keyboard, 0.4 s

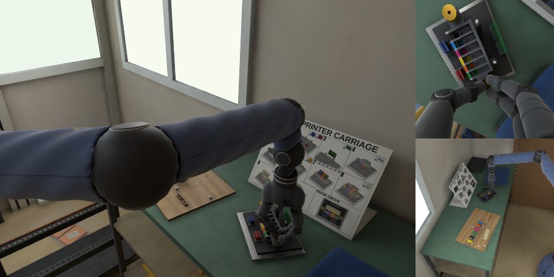R 197 659 663, 0 100 -1, 94 0 -34, 0, tips 0 -9 173, 15 12 176, -15 12 176. Base. Camera 736, 0 47 88, 100 1 0

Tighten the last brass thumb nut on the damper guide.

> z28 thumb 0 -24 7 index 0 18 5 middle 0 19 5
